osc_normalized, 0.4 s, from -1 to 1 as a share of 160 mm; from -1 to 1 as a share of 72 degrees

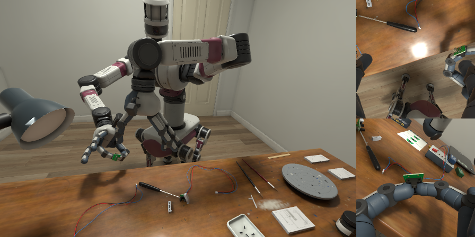R 770 258 69, 48 86 -16, 76 -31 57, 1, tips 0 -11 129, 23 78 145, 0 7 130, -23 78 145. L 731 337 140, 13 4 -99, 37 -93 1, 113, tips 0 67 145, 23 -100 132, 0 -64 147, -23 -100 132. Camera 1025 623 403, -78 -46 -42, -53 85 6

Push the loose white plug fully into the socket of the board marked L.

[0.000, 0.000, 0.000, 0.000, 0.000, 0.000, 1.00, 0.000, 0.000, 0.000, 0.000, 0.000, 0.000, 0.000, 0.000, 0.000, 0.000, 0.000, 0.000, 0.055, 0.001, -0.149, -0.028, 0.016, 0.318, -0.39, 0.000, -0.048, 0.003, 0.000, 0.000, 0.000, 0.000, 0.085, 0.000, 0.000, 0.000, 0.000]
